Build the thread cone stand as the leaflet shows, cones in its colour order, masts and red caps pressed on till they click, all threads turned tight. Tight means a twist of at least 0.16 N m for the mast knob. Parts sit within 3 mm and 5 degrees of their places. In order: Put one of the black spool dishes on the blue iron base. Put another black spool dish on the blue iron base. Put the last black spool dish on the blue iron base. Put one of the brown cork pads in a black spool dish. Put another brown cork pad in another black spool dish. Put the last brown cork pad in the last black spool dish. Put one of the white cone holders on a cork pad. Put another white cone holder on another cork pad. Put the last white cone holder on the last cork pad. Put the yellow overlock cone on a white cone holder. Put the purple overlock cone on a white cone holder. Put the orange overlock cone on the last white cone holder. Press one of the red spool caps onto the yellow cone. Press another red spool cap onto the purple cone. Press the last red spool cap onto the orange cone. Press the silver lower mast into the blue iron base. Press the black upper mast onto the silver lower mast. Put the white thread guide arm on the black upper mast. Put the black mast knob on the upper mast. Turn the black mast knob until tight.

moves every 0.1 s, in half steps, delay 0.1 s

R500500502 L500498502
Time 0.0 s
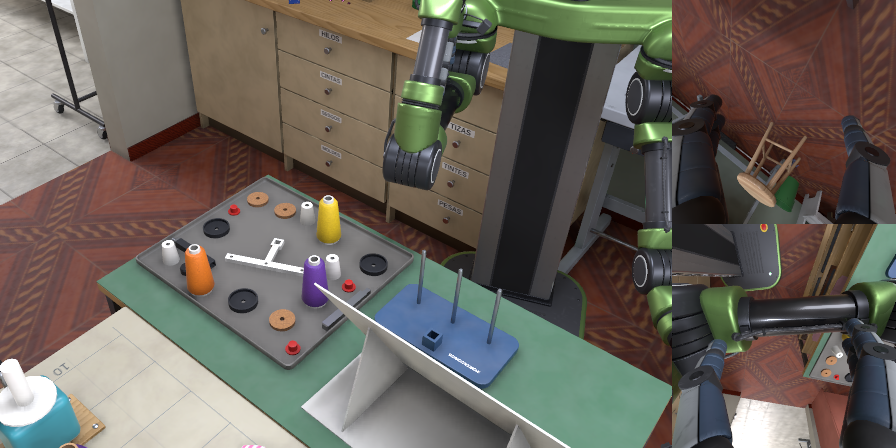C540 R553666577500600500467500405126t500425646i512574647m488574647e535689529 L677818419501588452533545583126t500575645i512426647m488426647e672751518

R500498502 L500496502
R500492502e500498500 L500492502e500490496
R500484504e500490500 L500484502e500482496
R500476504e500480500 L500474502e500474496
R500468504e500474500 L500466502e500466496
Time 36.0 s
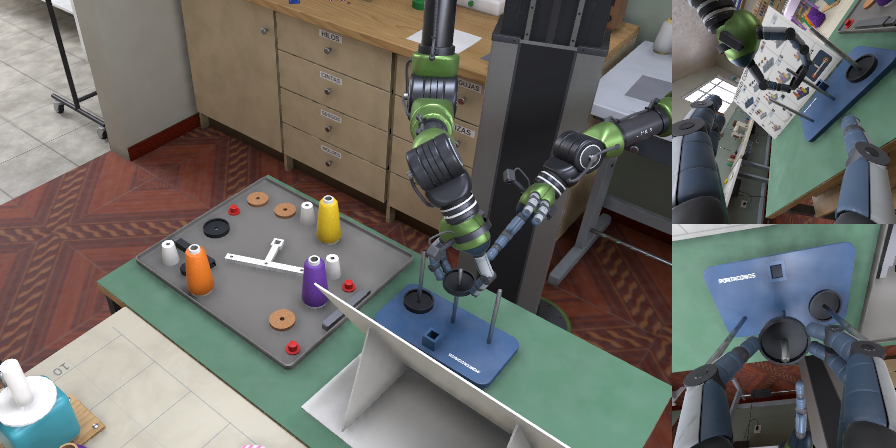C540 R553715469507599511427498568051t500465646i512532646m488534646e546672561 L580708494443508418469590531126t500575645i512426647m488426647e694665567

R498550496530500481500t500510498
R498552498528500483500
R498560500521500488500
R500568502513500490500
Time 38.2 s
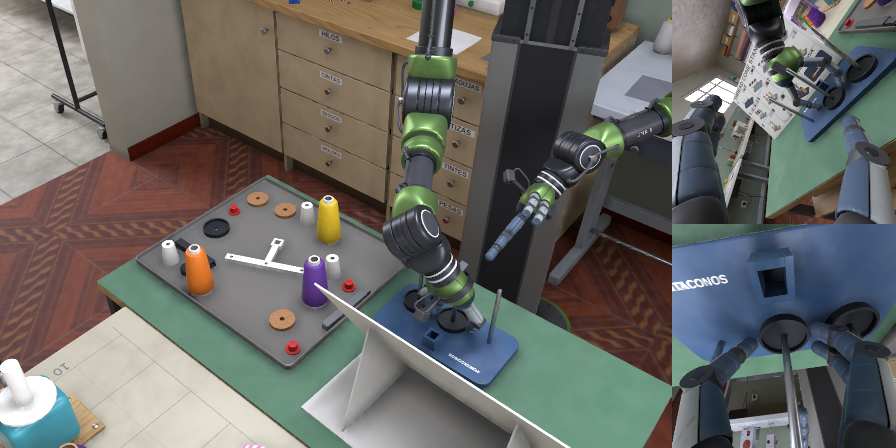C540 R552733468517594528425494566065t500459645i512539646m488541646e543668549 L580708494443508418469590531126t500575645i512426647m488426647e694665567

R500386502
R498380502
R494382505500500500500
R483392512500506502500
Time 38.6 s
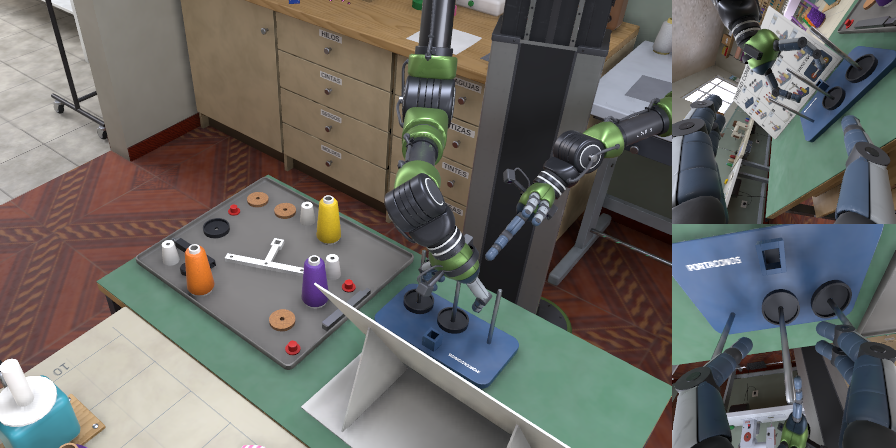C540 R552715468517595527425494566070t500456645i512543646m488543646e543668550 L580708494443508418469590531126t500575645i512426647m488426647e694665567

R453422529500518504500
R417456550501530506500
R383488569501544508500
R364508582499552510500
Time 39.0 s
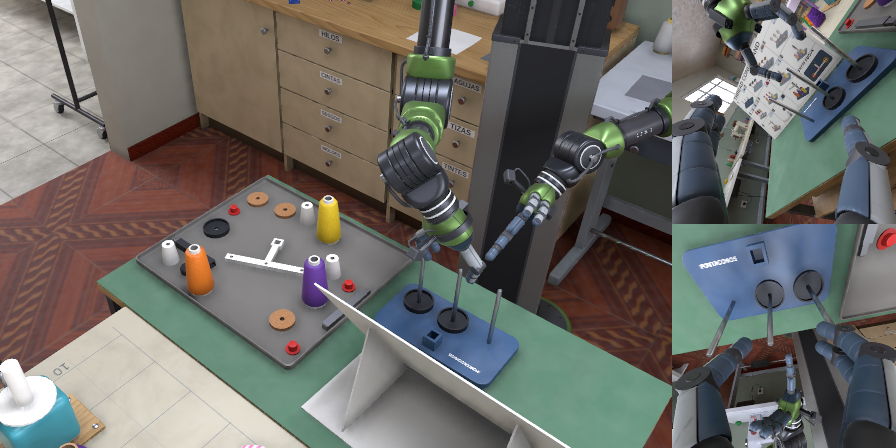C540 R541703475518595525435493576070t500456645i512543646m488543646e541670555 L580708494443508418469590531126t500575645i512426647m488426647e694665567

R355516587499558512500
R353520589500560514500
R353520589500562514500
R353522589500564516500
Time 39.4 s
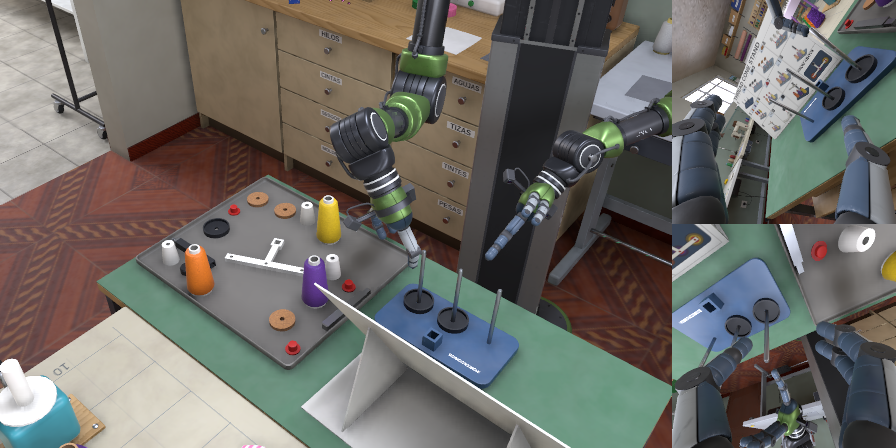C540 R521705487519596519460490591070t500456645i512543646m488543646e540674569 L580708494443508418469590531126t500575645i512426647m488426647e694665567

R351522587500566516500
R351522587500566516500
R351520587498566516500
R353520589498566516500
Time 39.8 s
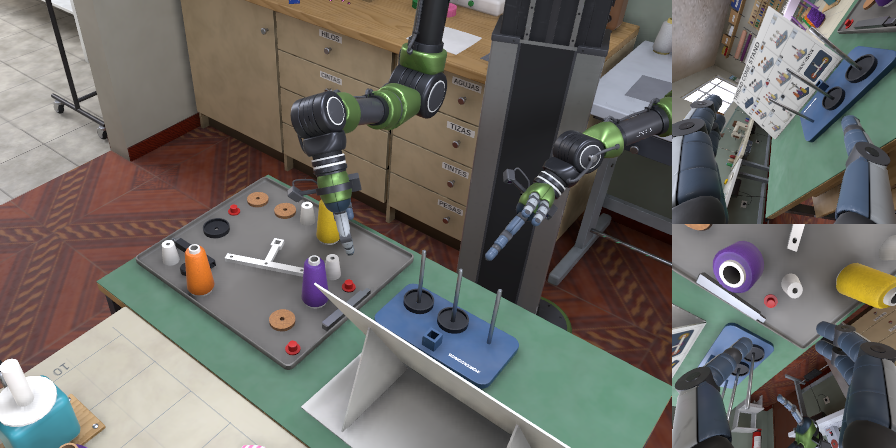C540 R496709501517598511497489599070t500456645i512543646m488543646e540675577 L580708494443508418469590531126t500575645i512426647m488426647e694665567

R351520589500566516500
R353522589500566516500
R353522587500566516500
R353522587500564516500
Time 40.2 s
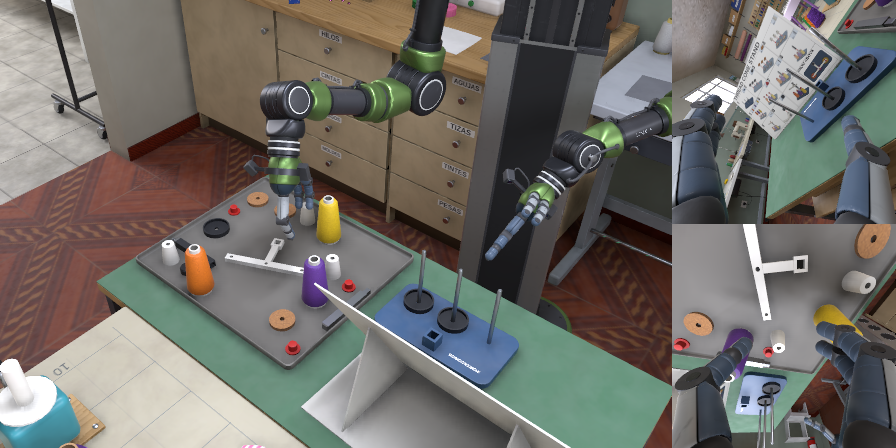C540 R469713517512599504539492592070t500456645i512543646m488543646e539675579 L580708494443508418469590531126t500575645i512426647m488426647e694665567

R351520587500562516500
R351522587500560516500
R357526585500558516500
R366534577500554514500
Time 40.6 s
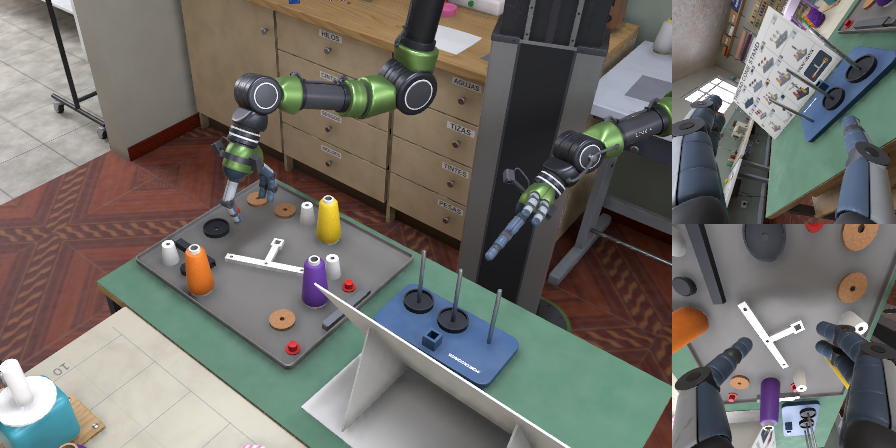C540 R445717531505600500569496573070t500456645i512543646m488543646e532674579 L580708494443508418469590531126t500575645i512426647m488426647e694665567

R396560560499542512500
R428582542501528508500
R462586522
R485570510
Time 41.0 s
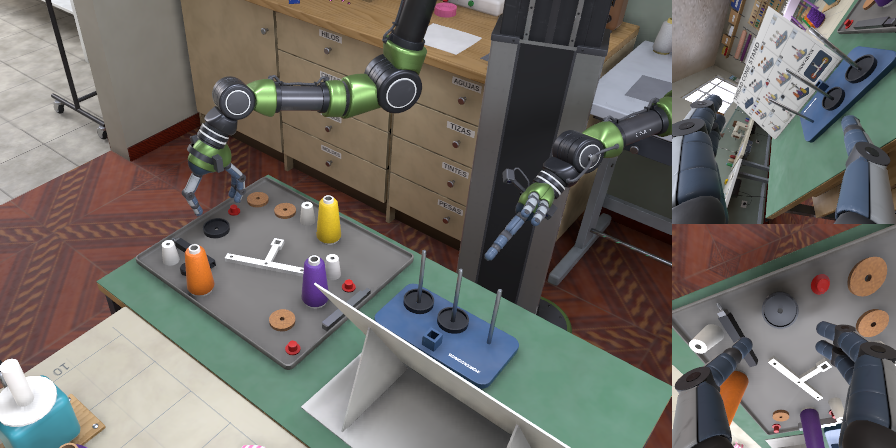C540 R431728539501600500582499558070t500456645i512543646m488543646e526673579 L580708494443508418469590531126t500575645i512426647m488426647e694665567

R496544502
hold
hold
hold
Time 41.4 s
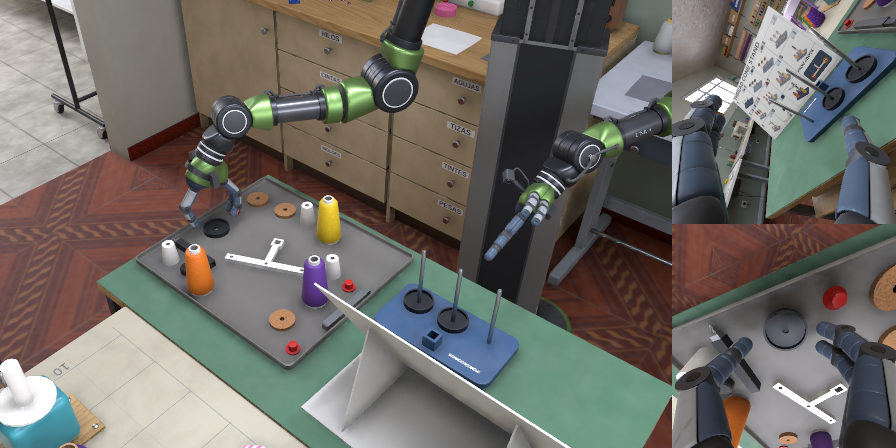C540 R430734540501600500582499558070t500456645i512543646m488543646e526673578 L580708494443508418469590531126t500575645i512426647m488426647e694665567

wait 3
R502498500
R504496500
hold
hold
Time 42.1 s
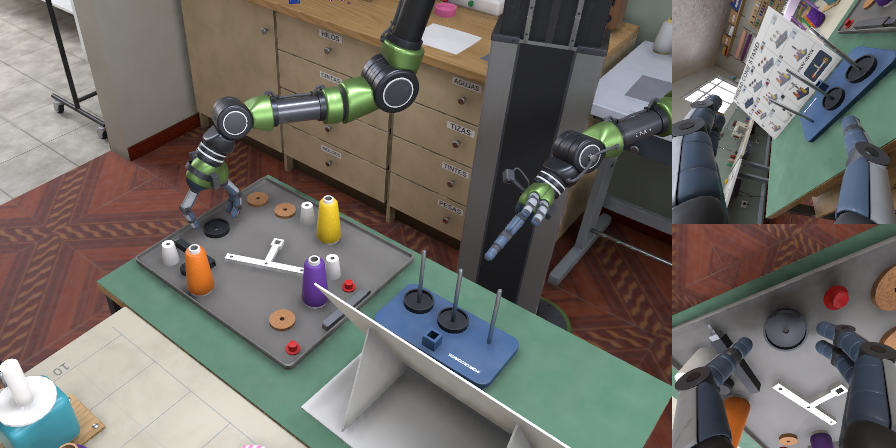C540 R430734539500600500582500558070t500456645i512543646m488543646e526673578 L580708494443508418469590531126t500575645i512426647m488426647e694665567

hold
R500506502
R500514502
R500524502
R500530502
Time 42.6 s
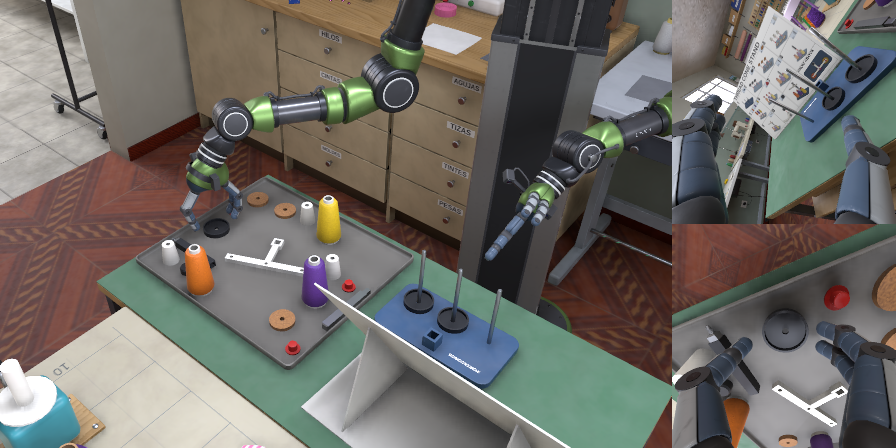C540 R430735540500600500582500558070t500456645i512543646m488543646e526673578 L580708494443508418469590531126t500575645i512426647m488426647e694665567

R502530502
R502524502
hold
hold
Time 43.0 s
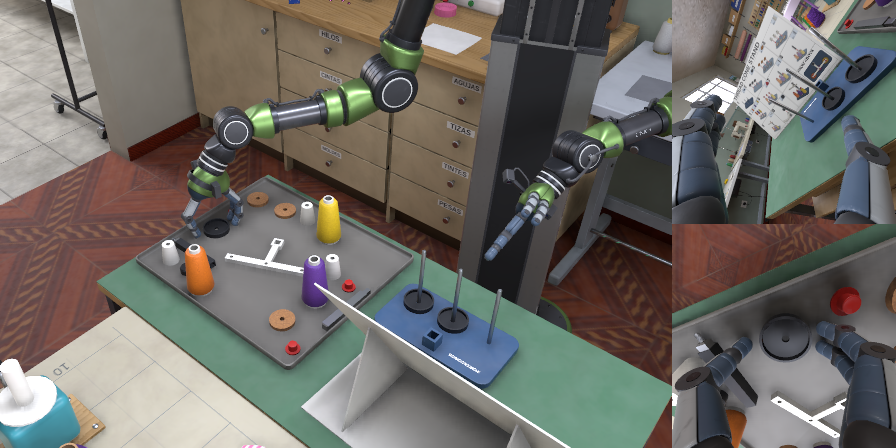C540 R430740540500600500582499558071t500456645i512543646m488543646e525672578 L580708494443508418469590531126t500575645i512426647m488426647e694665567

hold
Rt500505500i500496500m500496500
Rt500512500i500488500m500488500
Rt500512500
Rt500512500i500488500m500488500
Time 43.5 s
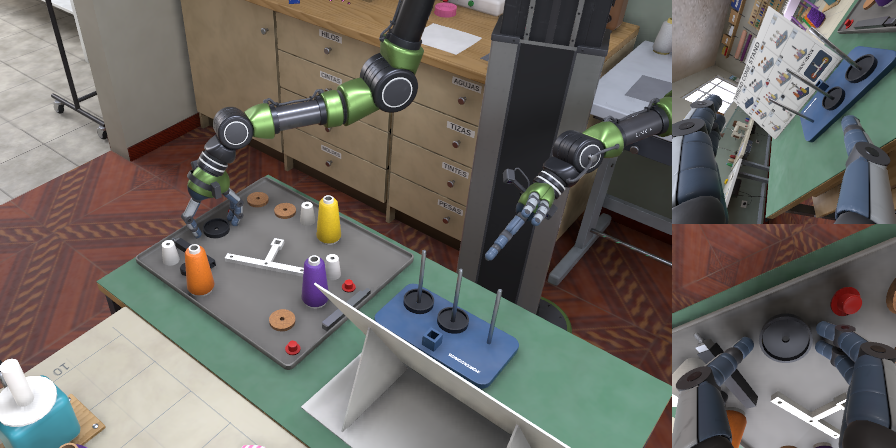C540 R430740540500600500582500558060t500461645i512539646m488538646e525672578 L580708494443508418469590531126t500575645i512426647m488426647e694665567

Rt500512500i500488500m500488500
Rt500506499i500496499m500496499
Rt500518495i500487497m500487497
Rt500530489i500478494m500478494
